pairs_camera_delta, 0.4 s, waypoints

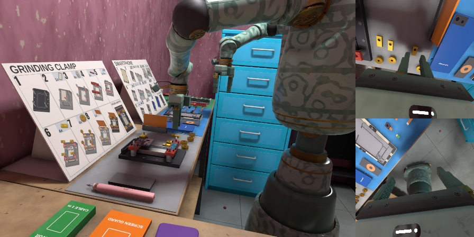R 224 -144 1171, -7 96 27, 70 -15 70, 110. L -5 22 882, -6 96 26, 21 -25 95, 26. Base. Camera 310, 7 -96 -27

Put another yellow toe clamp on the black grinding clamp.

R: position x=+0 y=+0 z=+0 | L: position x=-4 y=+34 z=+9 rotation rx=+0.1 ry=+0.0 rz=+0.5 | base forward=+0 left=+0 turn_left=+0.0
